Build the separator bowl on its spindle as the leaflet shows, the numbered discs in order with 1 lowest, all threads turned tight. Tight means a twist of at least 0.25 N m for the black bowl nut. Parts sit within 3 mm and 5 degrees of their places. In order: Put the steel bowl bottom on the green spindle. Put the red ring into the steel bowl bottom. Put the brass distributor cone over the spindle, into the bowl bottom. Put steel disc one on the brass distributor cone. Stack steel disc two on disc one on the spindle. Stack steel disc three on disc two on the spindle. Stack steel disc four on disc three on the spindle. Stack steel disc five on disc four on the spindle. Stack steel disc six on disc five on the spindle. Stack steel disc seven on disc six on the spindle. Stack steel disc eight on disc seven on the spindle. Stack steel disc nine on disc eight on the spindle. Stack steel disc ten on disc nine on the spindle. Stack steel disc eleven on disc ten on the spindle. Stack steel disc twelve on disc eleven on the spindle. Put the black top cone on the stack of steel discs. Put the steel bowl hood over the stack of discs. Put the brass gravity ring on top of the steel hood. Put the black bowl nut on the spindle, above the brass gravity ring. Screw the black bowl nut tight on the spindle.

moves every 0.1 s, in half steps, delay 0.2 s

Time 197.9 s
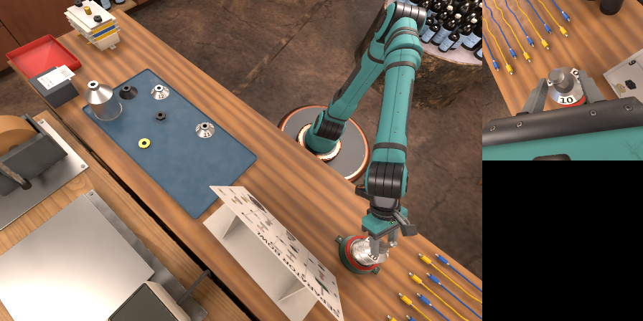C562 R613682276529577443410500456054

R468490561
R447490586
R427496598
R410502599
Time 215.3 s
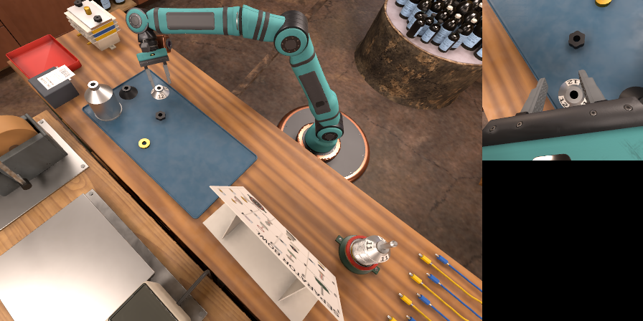C562 R430702434527576441409500459055

hold
hold
hold
hold
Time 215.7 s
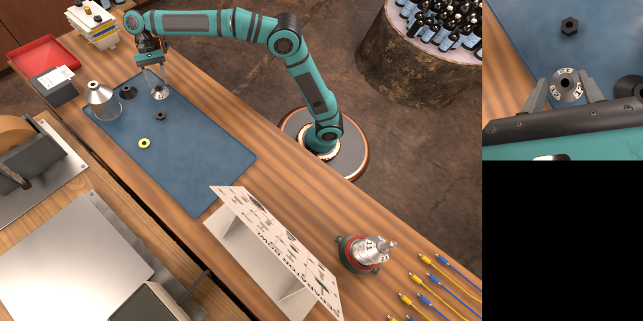C562 R426707437527576441409500459055

hold
R502496498
R505496497
R505496495
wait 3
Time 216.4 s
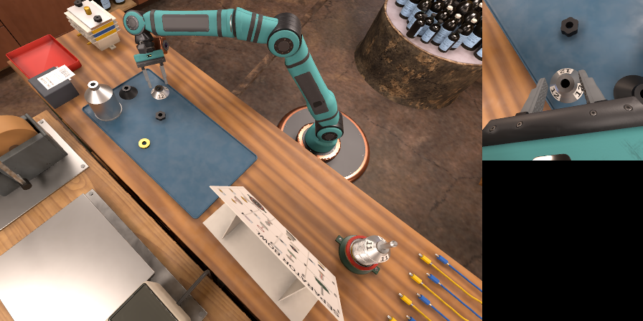C562 R426707436527576441409500459055

R502506500
R500514498
R500518498
R501516496
R502510498502500502500
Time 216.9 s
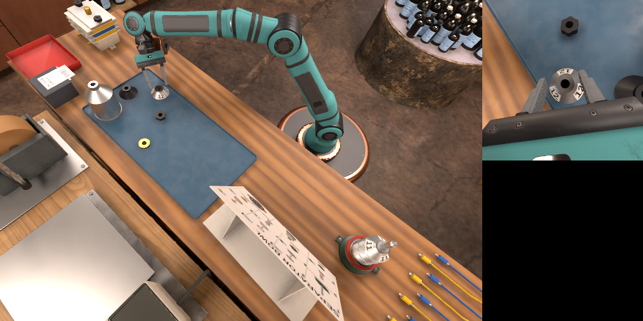C562 R426708436527576441409500459055

hold
hold
R502496500500500500460
R502496498500500500460
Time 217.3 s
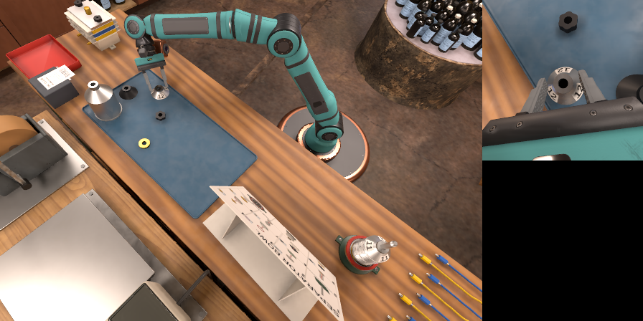C562 R426711436526576441409500459055

R502496498500500500460
R502498498500500500490
R504494499500500500490
R504474499500500500490
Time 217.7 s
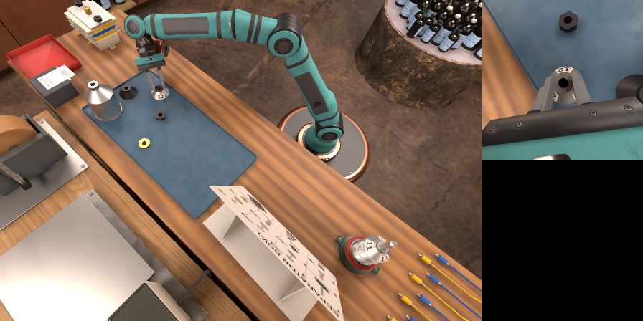C562 R426711436526576441409500459030

R509448495
R525422481
R544410464
R571422442
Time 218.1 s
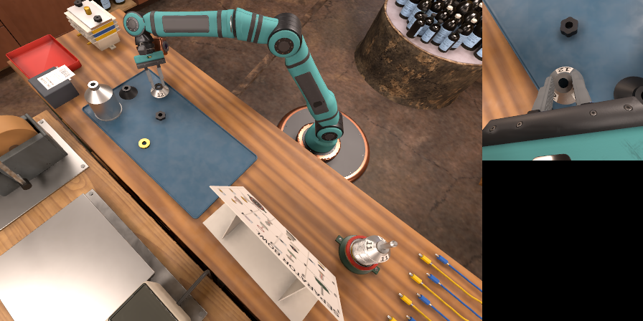C562 R427706435527576441409500459030

R590440426498500500500
R601458416
R603466414
R606470412498498500500
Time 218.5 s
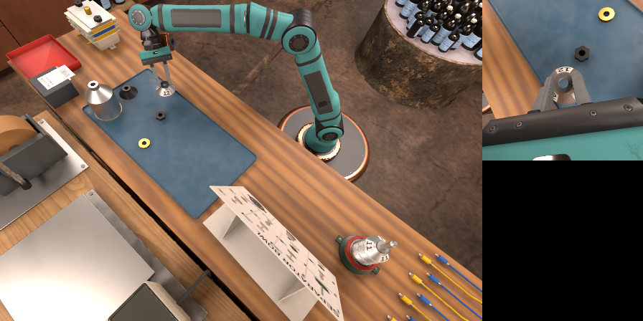C562 R438694426526576441409500459030

R606470412
R606470412
R606470413
R606470413498500498500
